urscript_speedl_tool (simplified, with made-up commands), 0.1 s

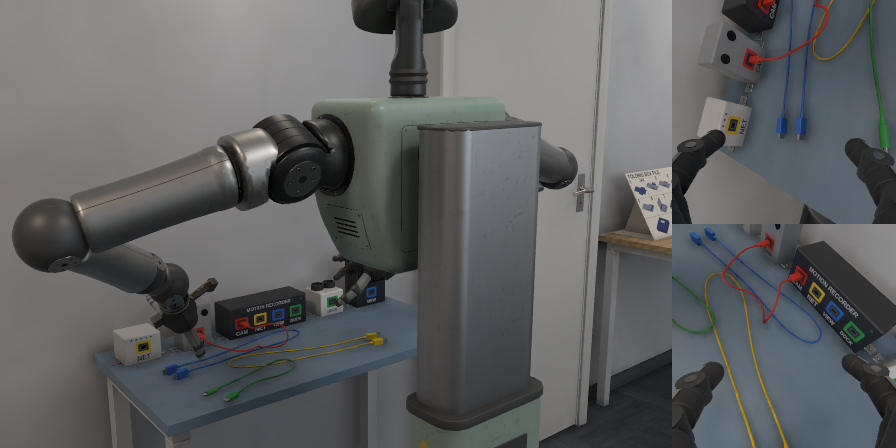R 5 490 1637, -78 61 13, -5 -27 96, 97, tips 0 -60 145, 23 103 129, 0 55 147, -23 98 133. L -330 506 1386, -7 66 75, 59 63 -50, 98, tips 0 60 145, 23 -102 129, 0 -56 146, -23 -103 129. Base. Camera 1423, 0 20 98, 100 1 0

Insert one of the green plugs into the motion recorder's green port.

right: speedl(in_tool([0.082, -0.105, 0.082, 0.35, 0.13, -0.11]), a=5)
right: rq_move(89)
right: set_thumb([0.000, 0.017, 0.001])
right: set_index([0.000, 0.000, 0.000])
right: set_middle([0.000, -0.036, 0.000])
right: set_ring([0.000, 0.000, 0.000])
left: speedl(in_tool([0.015, 0.055, 0.006, -0.17, -0.03, 1.08]), a=5)
left: rq_move(88)
left: set_thumb([0.000, -0.026, 0.000])
left: set_index([0.000, 0.000, 0.000])
left: set_middle([0.000, 0.030, -0.001])
left: set_ring([0.000, 0.000, 0.000])
set_base([0.000, 0.000, 0.00])
